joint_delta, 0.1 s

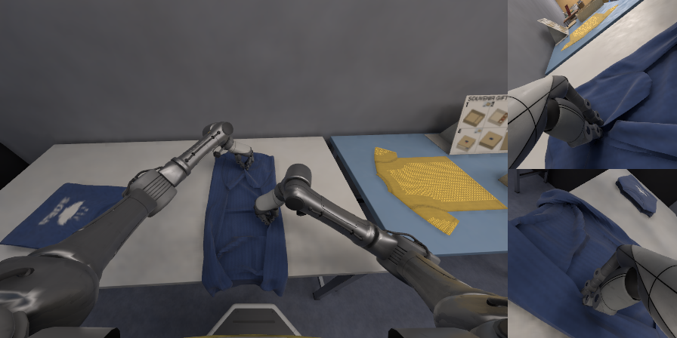R joints 28 31 -46 123 57 -86 -21, 458 -54 26, 0 -14 -99, -3 99 -14, 0, tips 18 45 135, 26 54 136, 5 52 136, -11 51 132. L joints 55 18 -36 57 79 -69 -56, 742 39 28, 1 -9 -100, -11 99 -9, 0, tips 17 -42 135, 26 -54 136, 7 -55 137, -11 -52 132. Torso joints 746. Base. Head 0 46. Camera 137 0 645, 69 0 -72, 0 -100 0

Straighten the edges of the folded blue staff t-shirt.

R505496499502500496507500t505539478i493477488m500487492r500501500 L498509503516501493508501t506458478i493522489m497516491r500500500 B500500500 E500500
